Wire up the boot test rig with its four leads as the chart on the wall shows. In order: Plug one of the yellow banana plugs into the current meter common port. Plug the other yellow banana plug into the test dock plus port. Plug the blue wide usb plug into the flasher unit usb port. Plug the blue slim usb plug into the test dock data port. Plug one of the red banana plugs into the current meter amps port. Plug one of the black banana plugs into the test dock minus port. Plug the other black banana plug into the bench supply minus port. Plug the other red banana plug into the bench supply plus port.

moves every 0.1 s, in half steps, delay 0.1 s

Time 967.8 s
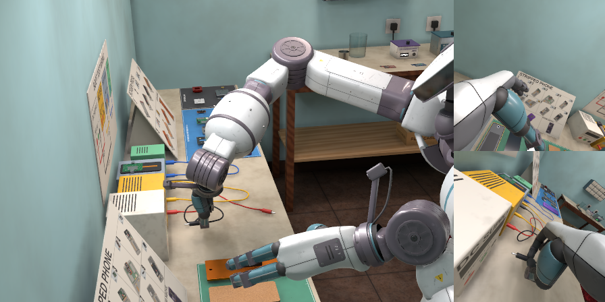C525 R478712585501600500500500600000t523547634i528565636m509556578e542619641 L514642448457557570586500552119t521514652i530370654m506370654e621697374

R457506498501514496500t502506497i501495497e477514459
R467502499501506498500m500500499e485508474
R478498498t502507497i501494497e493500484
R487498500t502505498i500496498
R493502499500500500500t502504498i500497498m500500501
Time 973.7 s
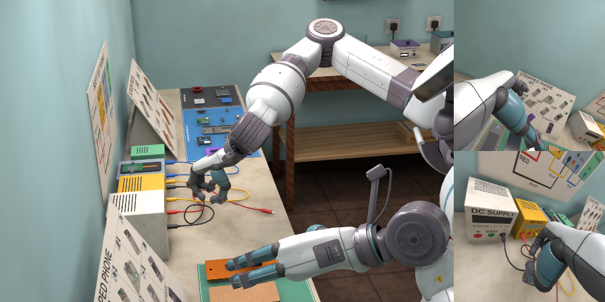C525 R483701596496600494415500553006t524540633i526577636m509554593e570613674 L514643448458557570586500552119t521514652i530370654m506370654e621698374

R526504525494440500500
R526504522494440500500e581524555
R526504525494440500500e579520548
R526504525494440500500e573522543
R525502526493438499500
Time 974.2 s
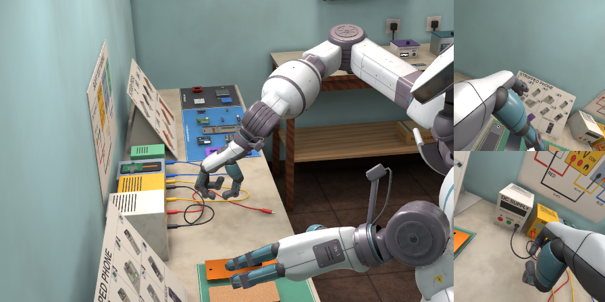C525 R490702602500600491400500503006t524540633i526577636m509554593e590621690 L514643448458557570586500552119t521514652i530370654m506370654e620698374

R525504526493440499500e557540532
R525506526494442498500e549544528
R525506526494442498500e536538520
R525502526494442498500e528524513 Le496500502
R529506527495442496500
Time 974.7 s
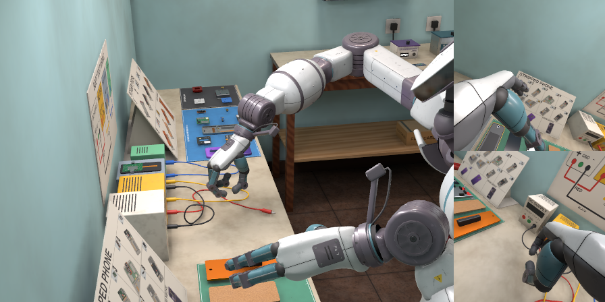C525 R497703608506599489412500452006t524540633i526577636m509554593e603629697 L514642448458557570586500552119t521514652i530370654m506370654e621697374

R535510530497440495500
R538508532497440495500
R546514536495444493500
R550520534497454495500e513518506
R542528525498474496500
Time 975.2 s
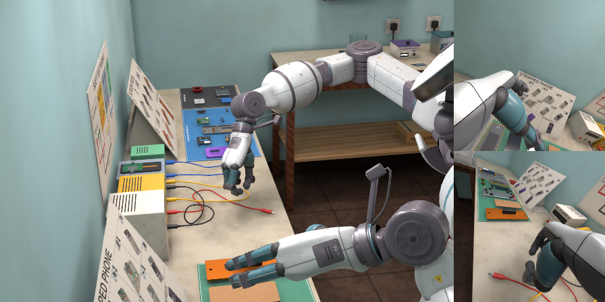C525 R507705616513599491445500416006t524540633i526577636m509554593e608636700 L514642448458557570586500552119t521514652i530370654m506370654e620698374

R531530513
R516522506
R507510501
hold
R500502500
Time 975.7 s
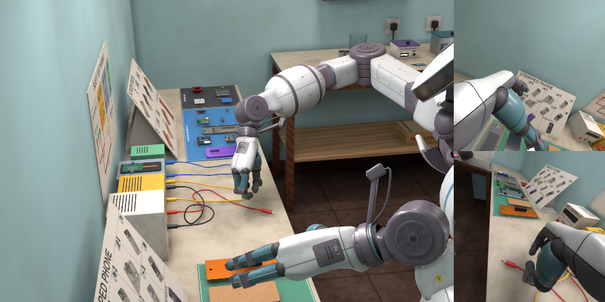C525 R513710618515599492452500413006t524540633i526577636m509554593e611639701 L514643448458557570586500552119t521514652i530370654m506370654e620698374

hold
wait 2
R511512496500502500500
R521526494500504500500
R525540495498506499500
R521546497498506499500
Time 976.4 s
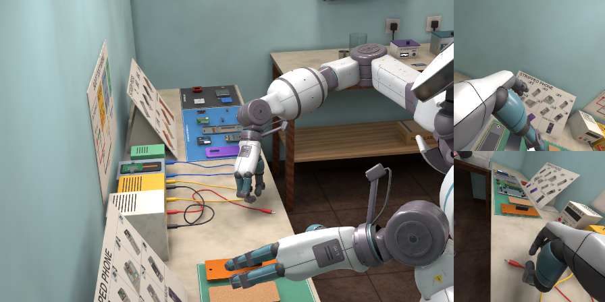C525 R515714618515599492450500413006t524540633i526577636m509554593e612639701 L514643448458557570586500552119t521514652i530370654m506370654e620698374

R515548497
R507542498500502500500e502506501
R503530500
R500520500
R500510500
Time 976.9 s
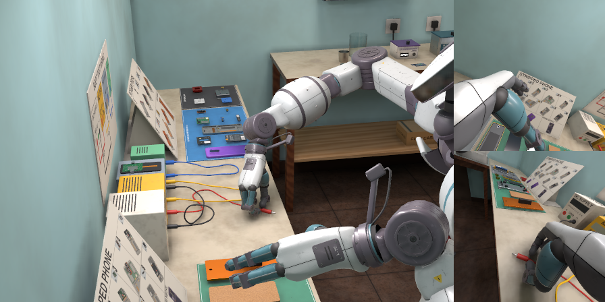C525 R518724617516598491448500415006t524540633i526577636m509554593e614642702 L514643448458557570586500552119t521514652i530370654m506370654e620698374

hold
R500504500
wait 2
Rt500503500i500496500
Rt500505500i501495500
Ri501495500
Ri501495500
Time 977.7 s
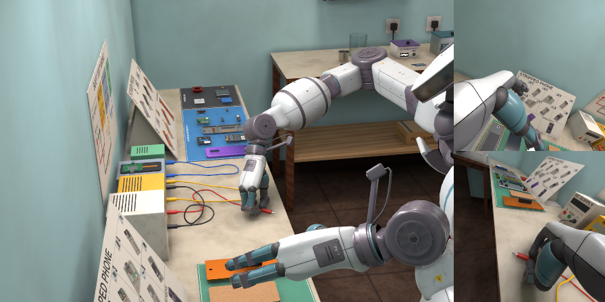C525 R518724617515598491448500415000t524543633i527573635m509554593e614643702 L514643448458557570586500552119t521514652i530370654m506370654e620698374

Rt500502500i500495500
Rt500502500i500495500
Rt500503500i500495500
Rt500503499i500497498m500500499
Rt502512493i503488492m500500496
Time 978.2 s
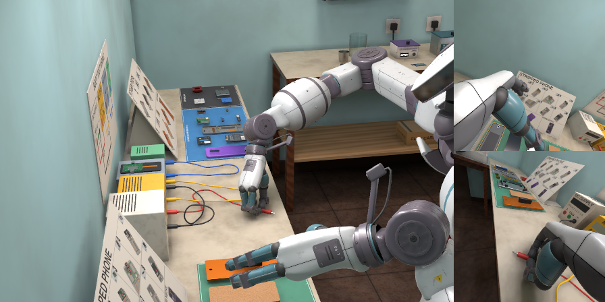C525 R518724617515598491448500415000t524545633i527568636m509554593e614643702 L514642448458557570586500552119t521514652i530370654m506370654e620698374

Rt504523487i505479486
Rt504525485i504478485m500500496
Rt503520489i501482488m500500496
Rt503516492i502484491m500500496
Rt503513494i502487493m500500496
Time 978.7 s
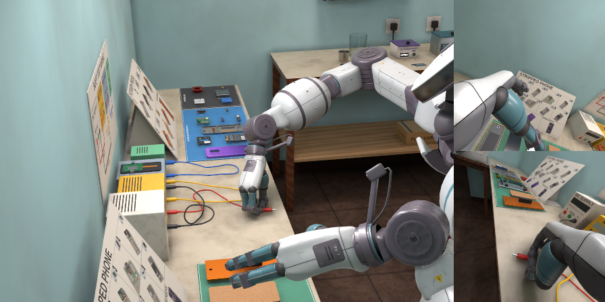C525 R518725617515598491448500415000t523548632i529566634m509555587e614643702 L514642448458557570586500552119t521514652i530370654m506370654e620698374

Rt502509496i501490495m500500496
R500498500t502507497i500492496m500500496
R498482499t502505499i500495498m500501497
R494466492500504500500t502503499i501497499m500500501
R485456477500522503500
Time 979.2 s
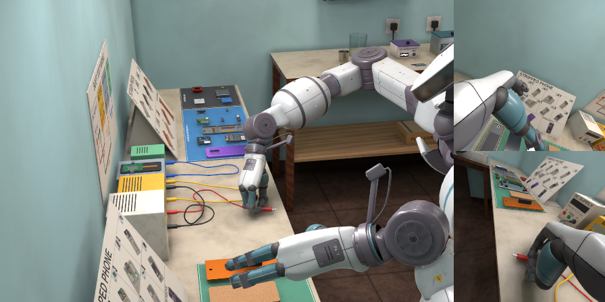C525 R518722617515598491448500415000t522547633i528566635m509555581e614642702 L514643448458557570586500552119t521514652i530370654m506370654e620698374

R480460462503542503500e503474500
R479470459503554503500i500496498e501474498
R479478459502556504500t501505498e497474497
R481488463502554504500i501495498e494484495
R481490466505552504500t502506497i501495497m500500499e485498496 Le500502500
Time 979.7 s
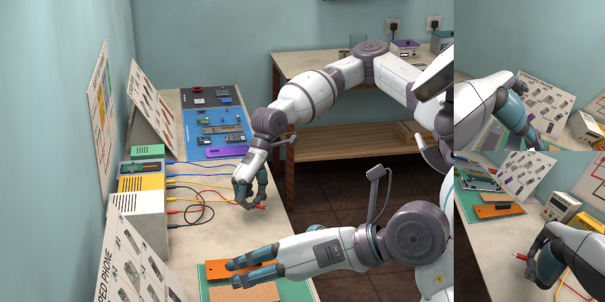C525 R513715608510599488420501440000t523547633i528566636m509555583e614637702 L514643448458557570586500552119t521514652i530370654m506370654e620698374

R483492467505554504500i501494497e475506492
R483492467505558504500t502507497i501493496
R483492467503558503500
R482494469504558501500t502508496m500500499
R482496469504558501500
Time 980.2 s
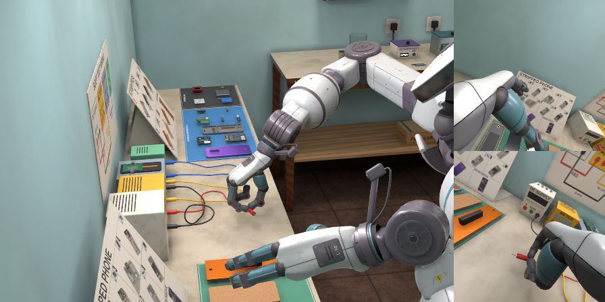C525 R508713600503599488401501484000t523547633i528565636m509555583e607637700 L514642448458557570586500552119t521514652i530370654m506370654e620698374

R480494468506560502500t503509496i502492495m500501498e413490464
R483496467507560501500e404486456
R482494469508560499500e398484448
R483496467507558498500t502508496i501493496m500500499e394488437
R482496469505558497500t501505498i500496498e396486431
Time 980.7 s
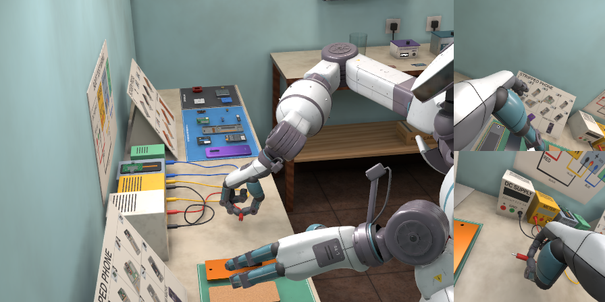C525 R503711593497600492406500534000t524547633i529565636m509556580e586635690 L514642448458557570586500552119t521514652i530370654m506370654e620698374

R483498467505558497500t501504498m500499502e397486424
R480492468505560497500m500499504e400472416
R481496466507560495500e405478415
R479492466507558495500e413484414
R480498465505558494500e420482412
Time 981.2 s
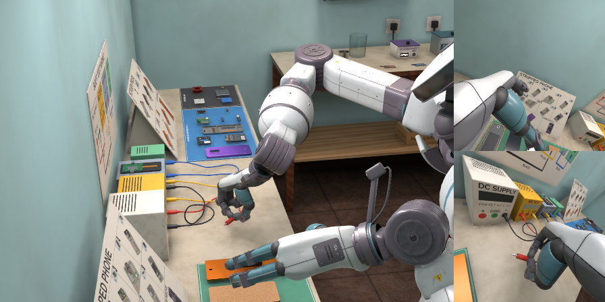C525 R499710585497600497434500576000t523547633i528566636m509554584e563630672 L514643448458557570586500552119t521514652i530370654m506370654e620698374

R477494462505558494500t502506497i501494497e425458403
R475494461504558493500e433442394
R472494458504558493500t502507497m500500499e441436393
R463496454502554494500t502505497i501495497e446438387
R456504447501546496500t501504498i500496498m500501500e452448386
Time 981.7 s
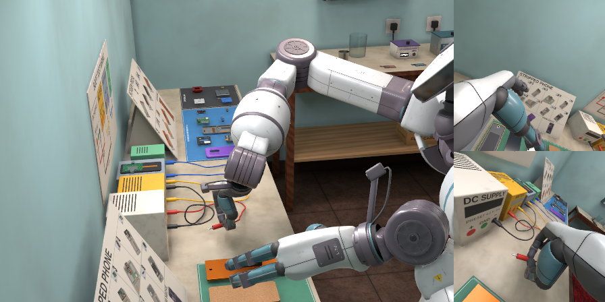C525 R493709575500600500479500598000t523547633i528565636m509555583e546621649 L514643448458557570585500552119t521514652i530370654m506370654e620698374

R452508454501530498500m500500502e462470408
R459520471e475494443
R473518488
R487512497t502506497i501495497
R496504499m500500499
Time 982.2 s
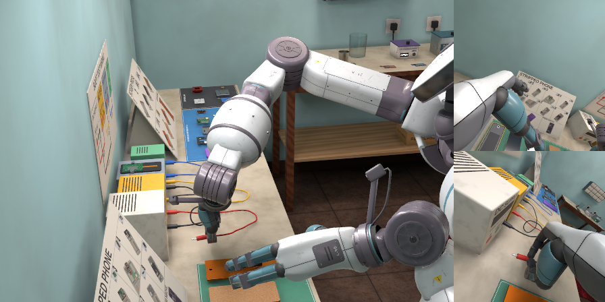C525 R484712567502600501496500600000t523547633i528565636m509554585e537615629 L514643448458557570586500552119t521514652i530370654m506370654e620698374

Rm500500497
Rt502505498i501496498m500500496
hold
Rm500501497
hold
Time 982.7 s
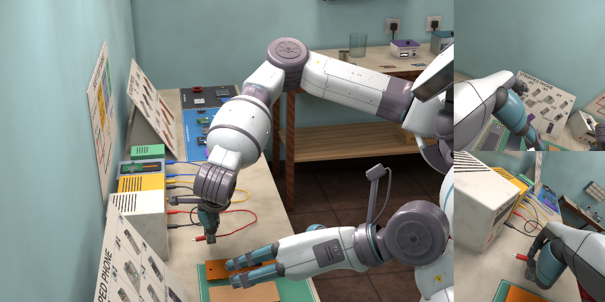C525 R483712567502600500496500600000t523547633i528565636m509555581e537615629 L514643448458557570586500552119t521514652i530370654m506370654e620698374

hold
R483502499500508500500
R464504499500516500500
R450506497500524500500t501504498
R447506497500526500500t502505498
R451504496500518500500
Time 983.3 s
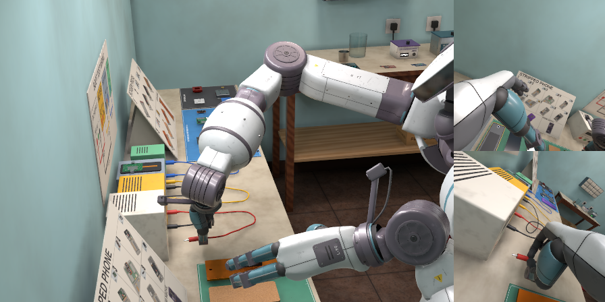C525 R478713567502600500505500600000t523547633i528565636m509556580e535618626 L514642448457557570586500552119t521514652i530370654m506370654e620698374

R463502498t502506497i501495497
R476500498i501494497m500500499e494500482
R486500498t501504498i500496498
R493500499i500497498m500500501
R494500500m500500502
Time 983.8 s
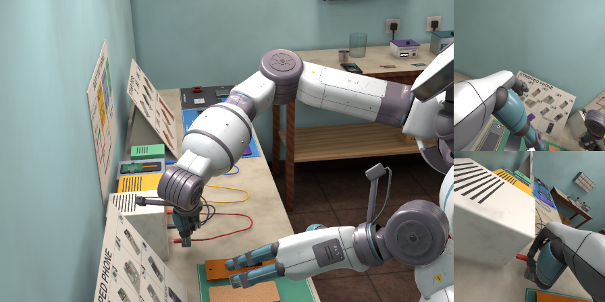C525 R469713566502600500513500599000t523547633i528565636m509556579e533621620 L514642448458557570586500552119t521514652i530370654m506370654e620698374

R493500499m500500503
R493500499
R493500499
R493498499
R493500499t502504498i501496498
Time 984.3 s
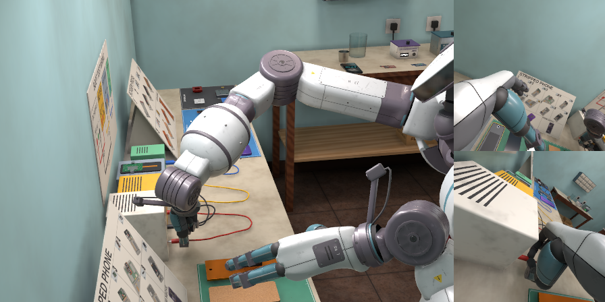C525 R468713566502600500513500599000t523547633i528566636m509556582e532621619 L514642448458557570586500552119t521514652i530370654m506370654e620698374

Rt502505498m500500499
Ri501495498m500500498
Rt502506497i501494497
Rt502507497m500500498
hold
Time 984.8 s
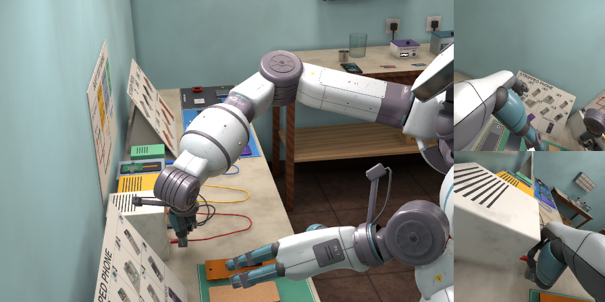C525 R467713566502600500513500599000t522547633i528566636m509556580e532621619 L514642448458557570586500552119t521514652i530370654m506370654e620698374

R494500498
R490500497499500502500
R488500498i501493496
R488500498500500503500
R487500497
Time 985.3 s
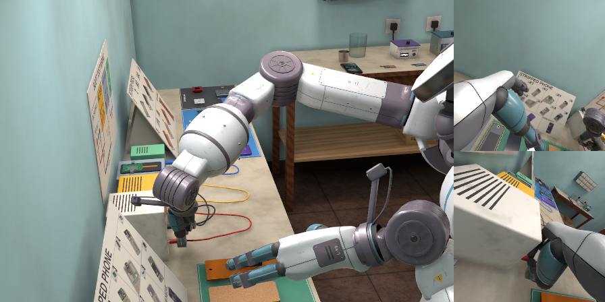C525 R466713566501600500513500599000t522547633i528566636m509556579e532622618 L514642448457557570586500552119t521514652i530370654m506370654e620698374

R485500496500500503500
R483500496
R484500497
hold
R490500497
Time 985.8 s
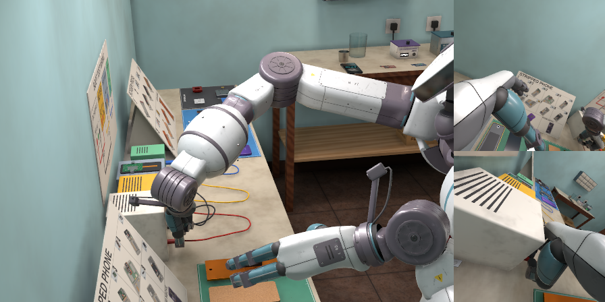C525 R464713565500600500514500599000t521548633i527567636m509556579e532622617 L515642448457557570586500552119t521514652i530370654m506370654e620698374

hold
hold
R496500499t504505497i501493496m500500501
R498500499t504500499i501499498m500499506
R500500497t503494500i499506499m500500507
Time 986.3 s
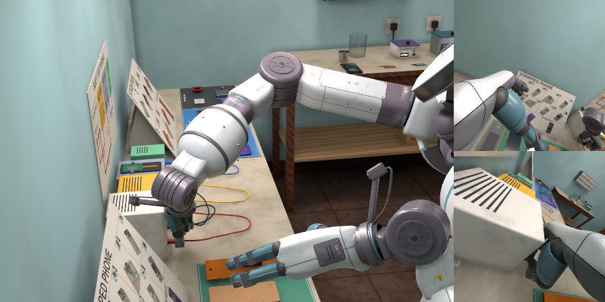C525 R464713565499600500514500599000t521548633i527567636m509555580e532622618 L515642448457557570586500552119t521514652i530370654m506370654e620698374

Rt503493500i499509499m500498510
Rt503492500i499509500m500500509
Ri499505500
Rt500498500i500501500
R502500501
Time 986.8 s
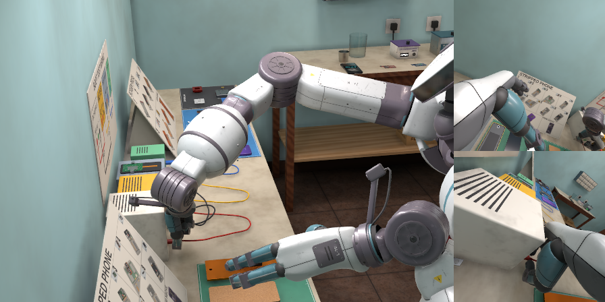C525 R464713565499600500513500599005t525540633i526577635m509554592e532622617 L514643448458557570586500552119t521514652i530370654m506370654e620698374

Rt500501500
Rt500501500
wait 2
R509478502t500496500i500504500
R519456508t500492500i499507500e515466520
R535432527499498504500t500489502i499510500e528444544
